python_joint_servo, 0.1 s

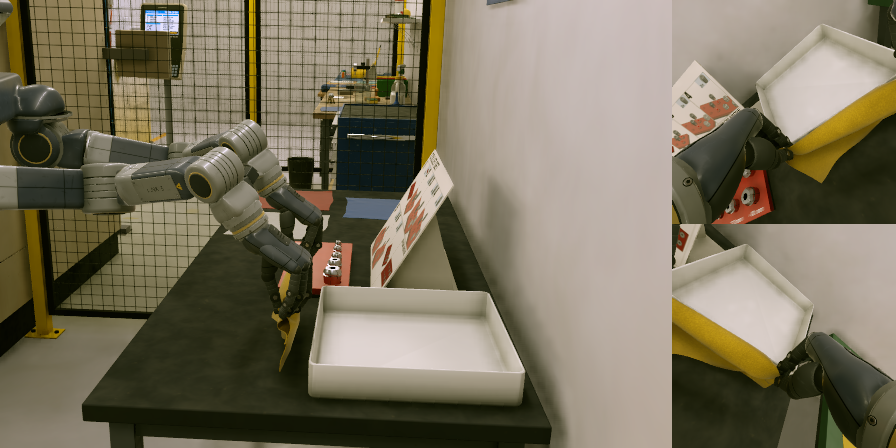R joints -39 84 74 74 -60 -74 -34, 641 -168 126, -4 0 -100, 100 1 -4, 0, tips 14 37 125, 22 50 126, 7 53 126, -13 47 122, -28 49 110. L joints 11 82 -68 66 46 -84 49, 641 37 136, -4 0 -100, -100 -1 4, 0, tips 15 -41 125, 21 -52 126, 3 -51 125, -12 -47 122, -28 -49 109. Torso joints 536. Base. Camera 771 -1197 554, -5 96 -27, 100 6 2
right.servo_j([-0.676, 1.461, 1.300, 1.293, -1.048, -1.294, -0.602])
right.gripper.move(0.000)
right.move_thumb(0.014, 0.037, 0.125)
right.move_index(0.022, 0.050, 0.126)
right.move_middle(0.007, 0.053, 0.126)
right.move_ring(-0.013, 0.047, 0.122)
right.move_little(-0.028, 0.049, 0.110)
left.servo_j([0.192, 1.432, -1.180, 1.154, 0.810, -1.469, 0.857])
left.gripper.move(0.000)
left.move_thumb(0.015, -0.041, 0.125)
left.move_index(0.021, -0.052, 0.126)
left.move_middle(0.003, -0.051, 0.125)
left.move_ring(-0.012, -0.047, 0.122)
left.move_little(-0.028, -0.049, 0.109)
torso.move(0.536)
base.move(0.000, 0.000, 0.000)

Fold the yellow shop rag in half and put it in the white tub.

right.servo_j([-0.632, 1.463, 1.302, 1.209, -1.084, -1.324, -0.557])
right.move_thumb(0.020, 0.077, 0.103)
right.move_index(0.018, 0.027, 0.114)
right.move_middle(0.005, 0.040, 0.120)
right.move_ring(-0.013, 0.048, 0.122)
right.move_little(-0.028, 0.050, 0.110)
left.servo_j([0.159, 1.436, -1.167, 1.073, 0.848, -1.487, 0.811])
left.move_thumb(0.021, -0.083, 0.101)
left.move_index(0.019, -0.027, 0.114)
left.move_middle(0.005, -0.040, 0.119)
left.move_ring(-0.012, -0.047, 0.121)
